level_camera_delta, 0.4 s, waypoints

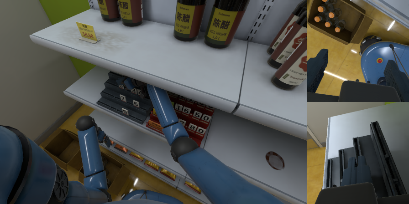R -180 504 554, -77 47 43, 49 0 87, 4. L -306 771 320, 0 100 0, 99 0 -15, 94. Base. Head 13 51. Camera 1556, 0 77 63, 100 0 0

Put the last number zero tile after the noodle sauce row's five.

R509478491501500501496 L500500500 B500500500
